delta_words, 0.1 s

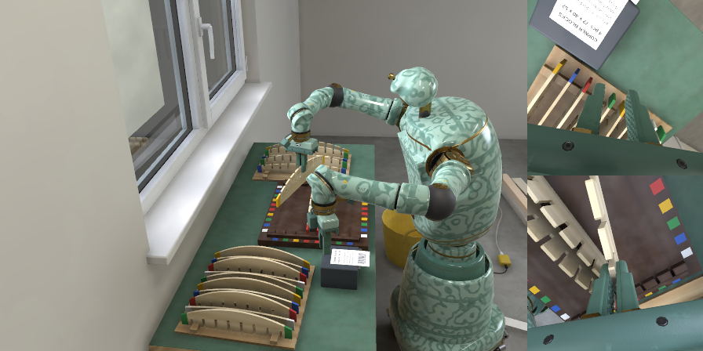R 93 832 1686, 0 100 0, -86 0 52, 5. L 124 836 1182, 1 100 -1, 20 -1 -98, 25. Base. Camera 1001, -3 45 89, 100 6 0

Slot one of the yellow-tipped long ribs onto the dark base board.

R down 11 near 31 ccw 10 close 5 L right 0
